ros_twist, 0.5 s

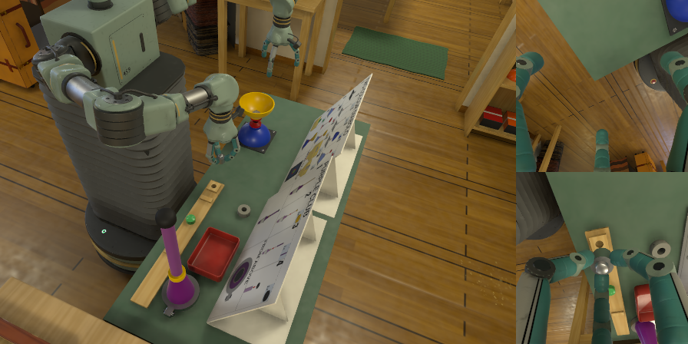R 458 -117 133, -1 -1 -100, 74 -67 0, 20, tips 0 -18 146, 16 9 146, -15 8 147. L 454 358 190, 0 0 -100, 0 -100 0, 133, tips 0 75 147, 64 -37 147, -65 -37 146. Base. Camera 810 -808 915, -21 64 -74, 92 38 7

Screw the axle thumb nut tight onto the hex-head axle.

right_twist: {linear: {x: 0.007, y: 0.215, z: 0.072}, angular: {x: 0.00, y: 0.00, z: 0.67}}
right_gripper: {position: 0.005}
right_thumb: {thumb_x: 0.000, thumb_y: 0.000, thumb_z: 0.000}
right_index: {index_x: 0.000, index_y: 0.000, index_z: 0.000}
right_middle: {middle_x: 0.000, middle_y: 0.000, middle_z: 0.000}
left_twist: {linear: {x: 0.000, y: 0.001, z: 0.000}, angular: {x: 0.00, y: 0.00, z: 0.00}}
left_gripper: {position: 0.133}
left_thumb: {thumb_x: 0.000, thumb_y: 0.000, thumb_z: 0.000}
left_index: {index_x: 0.000, index_y: 0.000, index_z: 0.000}
left_middle: {middle_x: 0.000, middle_y: 0.000, middle_z: 0.000}
cmd_vel: {linear: {x: 0.000, y: 0.000}, angular: {z: 0.000}}
